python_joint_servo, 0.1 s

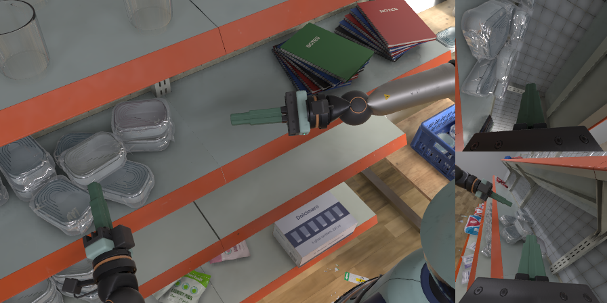R joints 128 31 -115 110 -2 -11 -88, 498 83 1216, 51 85 -11, 76 -38 53, 0. L joints -26 77 37 122 35 -17 -14, 521 378 1175, 98 -20 8, 2 46 89, 0. Torso joints 313. Camera 19 411 1847, 52 -34 -78, -54 -84 0
right.servo_j([2.237, 0.532, -2.002, 1.912, -0.039, -0.195, -1.543])
right.gripper.move(0.000)
left.servo_j([-0.445, 1.344, 0.647, 2.134, 0.605, -0.297, -0.250])
left.gripper.move(0.000)
torso.move(0.313)

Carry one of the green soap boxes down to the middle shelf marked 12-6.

right.servo_j([2.112, 0.487, -1.929, 1.919, -0.056, -0.405, -1.515])
left.servo_j([-0.343, 1.318, 0.467, 1.998, 0.487, -0.019, -0.277])
left.gripper.move(0.001)
